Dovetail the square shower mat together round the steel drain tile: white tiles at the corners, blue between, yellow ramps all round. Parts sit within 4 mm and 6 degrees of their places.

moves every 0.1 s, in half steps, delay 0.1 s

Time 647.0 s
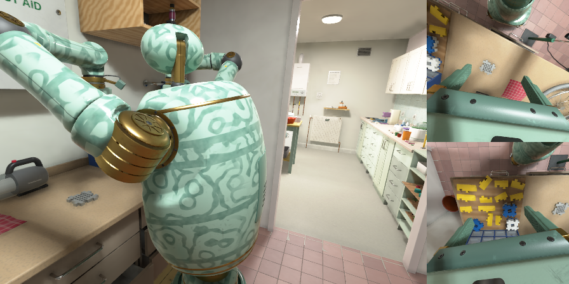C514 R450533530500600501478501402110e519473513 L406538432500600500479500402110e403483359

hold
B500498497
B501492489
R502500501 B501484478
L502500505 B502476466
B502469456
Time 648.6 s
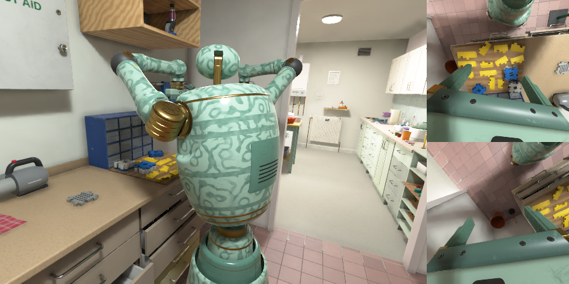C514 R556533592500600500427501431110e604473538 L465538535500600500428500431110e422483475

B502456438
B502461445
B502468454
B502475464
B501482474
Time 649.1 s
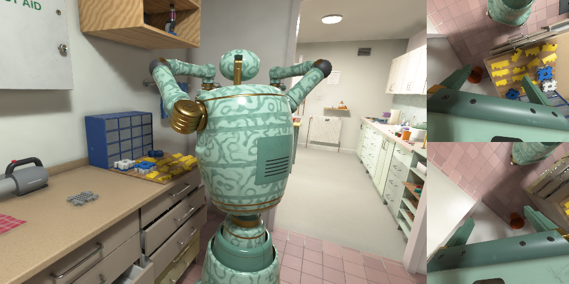C514 R597533597500600500415500447110e633473535 L497538559500600500416500446110e442483509

B501490485
hold
hold
hold
hold
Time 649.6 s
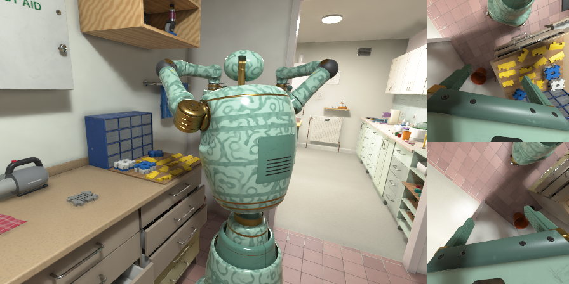C514 R602533597501600500414501449110e637473535 L500538561500600500415500448110e445483513

hold
hold
hold
L484508492500500500460
L465518486500502500460
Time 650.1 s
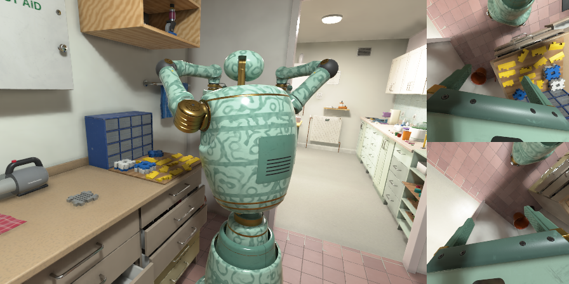C514 R602533597501600500414501449110e637473535 L499538561500600500415500448110e444484512

L440532477500510500460
L422542469500516500460
L413546464500520500467
L410548465500524500500
L410548465499526502500
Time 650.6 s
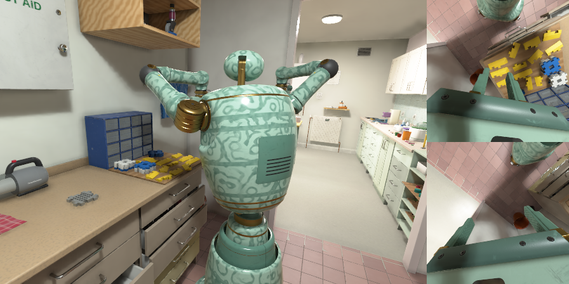C514 R602533597501600500414501449110e637473535 L479549553501600501408501461037e425494503

L408548465499526502500
L408548465499524502500e436564442
L408548465498524499500e441564438
L408548465500526500500e449560433
L409548467499526502500
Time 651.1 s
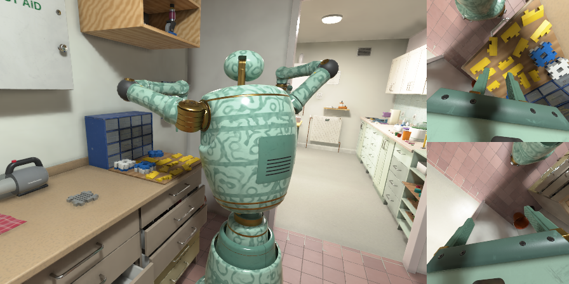C514 R602533597501600500414501449110e637474535 L454563544501600501401501484037e408510487

L410548465499526502500
L410550465499524502500
L410550465499524502500
L410552465500526500500
L414552467500526500500
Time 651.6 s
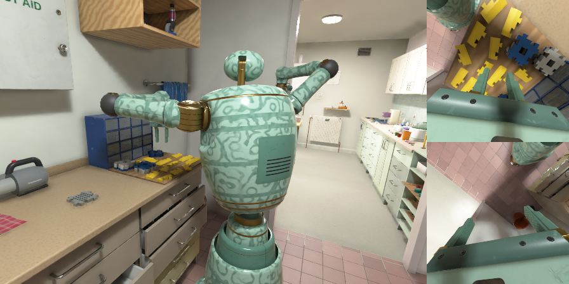C514 R602533597501600500414501449110e637474535 L429577535501600500400501508037e401524467

L415554470501524503500
L421556470501520503500
L431558473500516500500
L451550482500510500500
L474540490
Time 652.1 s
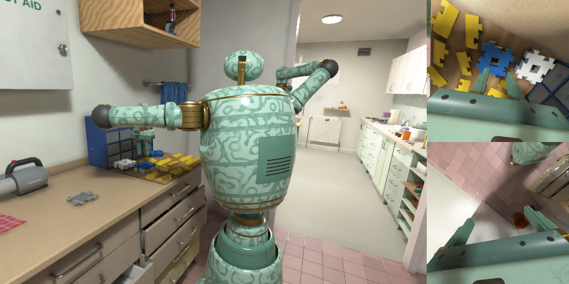C514 R602533597501600500414501449110e637474535 L410592528501600500403501525037e400532455

L490524498
L498510499
L502502501
L502502501
hold
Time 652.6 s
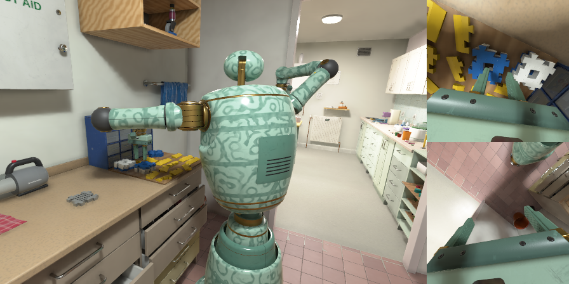C514 R602533597501600500414501449110e637474535 L409596527500600500403500525037e401534455

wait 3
L501498498
hold
hold
L500498500
hold
hold
L499512502
L498524504
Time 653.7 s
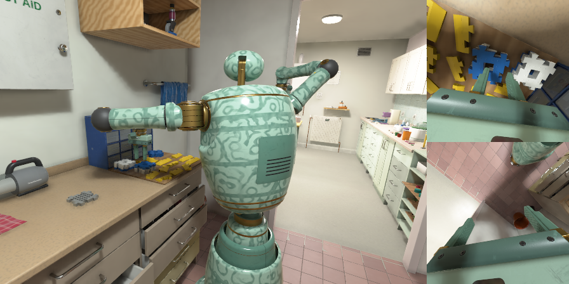C514 R602533597501600500414501449110e637474535 L409596528500600500403500525037e401534455

L498524504499500502500
L499518502
L500514500
L501514498
L501512498
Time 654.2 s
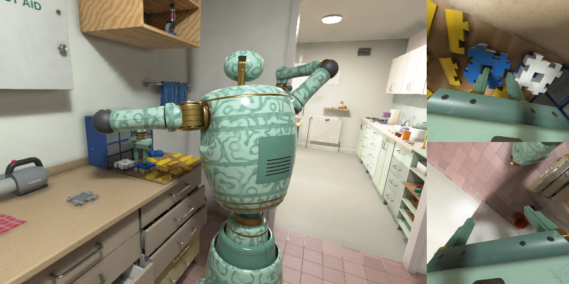C514 R602533597501600500414501449110e637474535 L408602528500600500403500525037e401536456

L500510500
hold
hold
L501498498500500500476
hold
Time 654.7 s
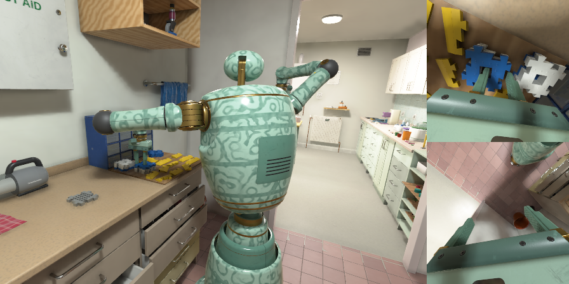C514 R602533597501600500414501449110e637474535 L408603528500600500403500525027e401537457

hold
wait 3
L498482495
L491464487
L473456463500502500500
L455462440
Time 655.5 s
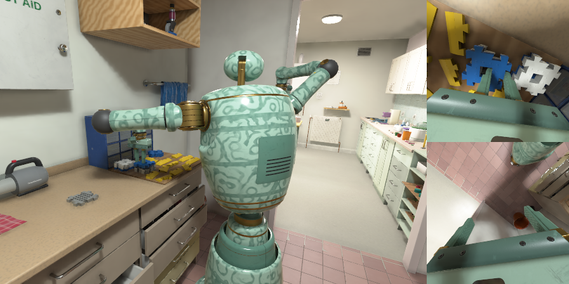C514 R602533597501600500414501449110e637474535 L407598526500600500403500525027e401534452

L444474426500502500500
L438486419500504500500
L435494415500504500500
L435498415500504500500
L435500415
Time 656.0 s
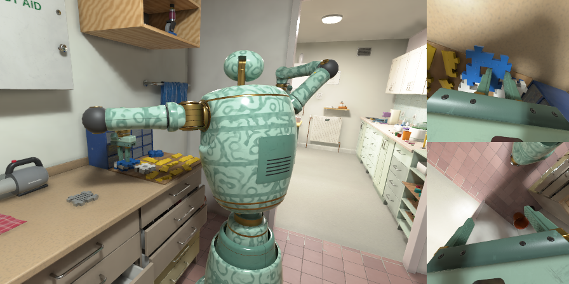C514 R602533597501600500414501449110e637474535 L391594505500600500404500528027e405531432

L435498417500502500500
L436498418500504500500
L437500416
L435500415499504502500
L435500415499504502500
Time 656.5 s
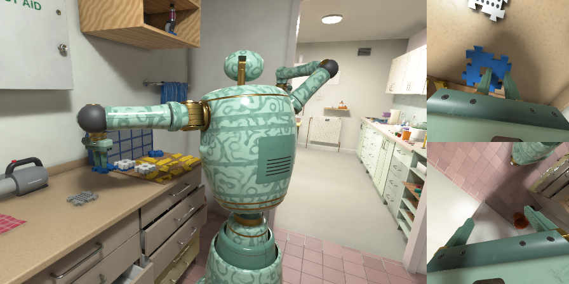C514 R602533597501600500414501449110e637474535 L373594483500600500405500531027e410527419

L435504417500504500500
L436510418500504500500
L443528428
L453542439499502502500
L471544462
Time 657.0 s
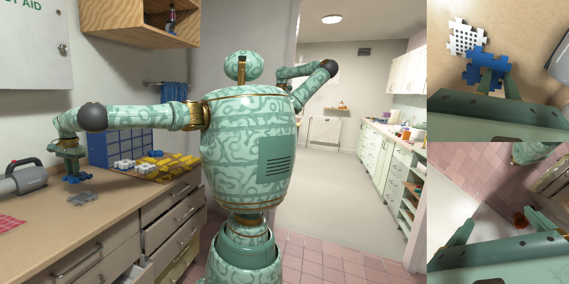C514 R602533597501600500414501449110e637474535 L356598461500600501406500534027e412527417

L488540483
L499526497
L502512501
L501504503
hold
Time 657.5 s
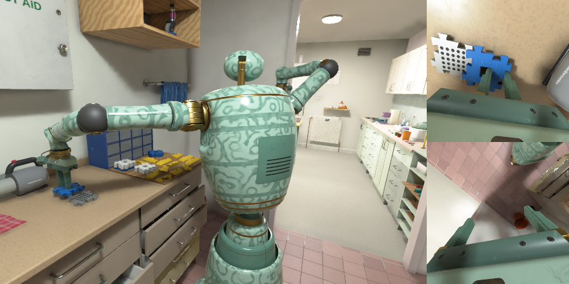C514 R602533597501600500414501449110e637474535 L354606458499600500406499535027e411528418

L500500500
hold
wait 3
L498502499498508499500
L495506497499512497500
L496508498501508498500
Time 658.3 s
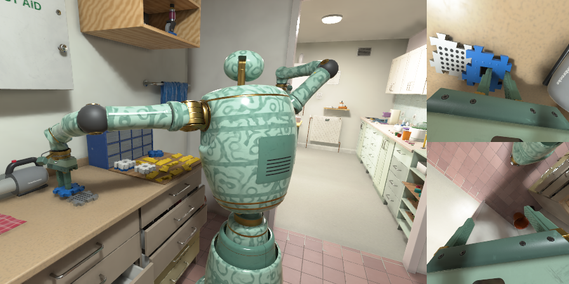C514 R602533597501600500414501449110e637474535 L353607458500600500408500538027e410528419

L498506499500504500500
hold
L500502500
L500504500
L501506498
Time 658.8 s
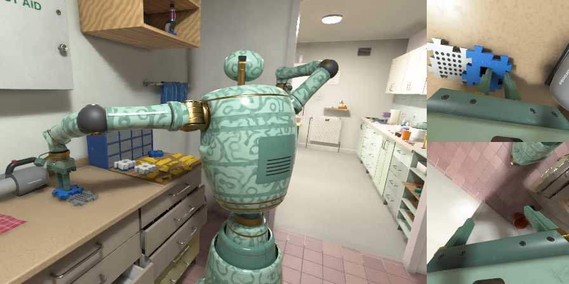C514 R602533597501600500414501449110e637474535 L353608458500600500409500541027e410529420

hold
L501502498
L500500500
hold
hold
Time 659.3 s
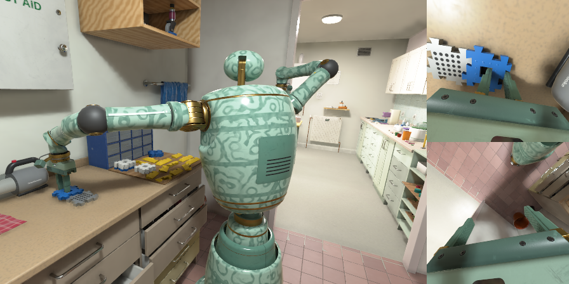C514 R602533597501600500414501449110e637474535 L353609458500600500409501541026e410529420

L500504500
L500508500
L500508500
L500506500500500500511
hold
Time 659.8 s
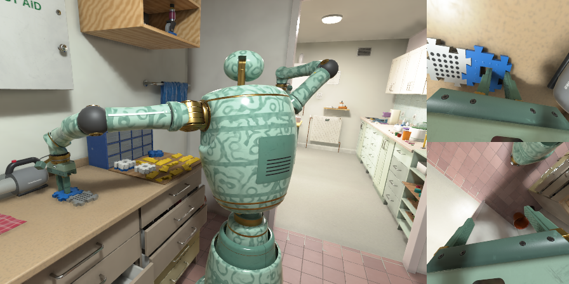C514 R602533597501600500414501449110e637474535 L353611458501600500409501541030e409529421

hold
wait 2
L501492498
L501486498
L500486500
L502490501
